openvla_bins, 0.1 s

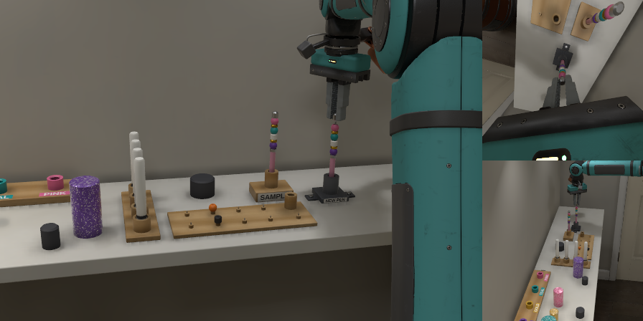R 189 -94 1180, -2 94 34, -69 -26 67, 12. Camera 1256, 2 -94 -34

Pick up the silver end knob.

128 129 128 128 128 128 0
